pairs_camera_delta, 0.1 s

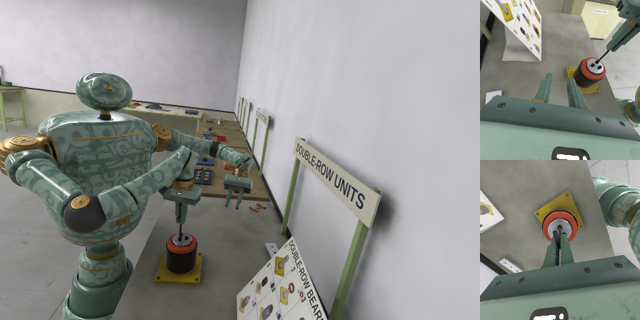R -198 199 822, -12 95 29, -97 -17 16, 5. L -29 172 943, -23 76 -60, -97 -17 15, 30. Base. Camera 667, 13 -95 -29

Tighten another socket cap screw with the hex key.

R: position x=+0 y=+2 z=-1 rotation rx=+0.0 ry=+0.2 rz=+0.5 grip=-5 | L: position x=+0 y=+0 z=+0 | base forward=+0 left=+0 turn_left=+0.0
